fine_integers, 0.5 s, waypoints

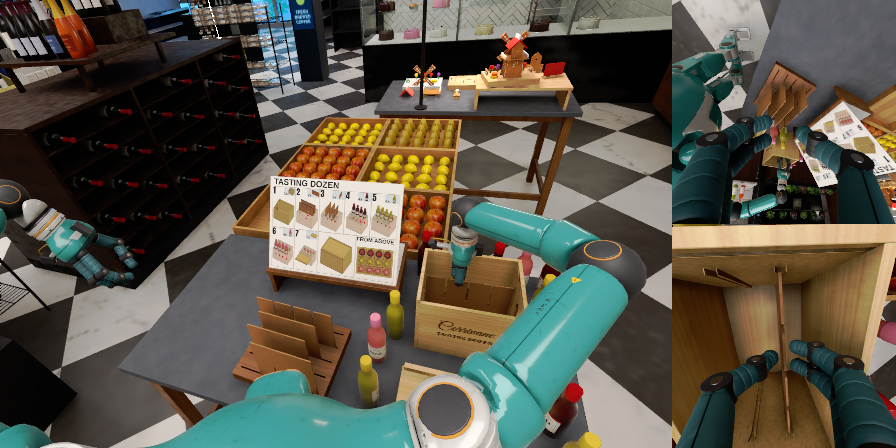R 477 -451 182, 7 -5 -100, 91 -41 9, 12, tips 0 -15 145, 12 14 146, -12 14 146. L 436 316 427, 1 -49 -87, 100 1 1, 26, tips 0 22 146, 12 -21 147, -12 -21 147. Base. Camera -132 -125 902, 79 -2 -61, -11 -99 -11
47660,-45052,18237,25713,16542,530,1166,0,-1484,14489,1151,1386,14621,-1151,1398,14624,43565,31570,42655,19216,19350,-5001,2556,0,2177,14572,1152,-2089,14675,-1152,-2088,14674,0,0,0

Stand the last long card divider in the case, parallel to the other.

47814,-39053,24094,25818,16522,437,1199,0,-1506,14487,1151,1314,14622,-1152,1326,14625,43537,31591,42660,19215,19349,-5000,2593,0,2172,14578,1152,-2125,14685,-1151,-2125,14684,-5,-5,0
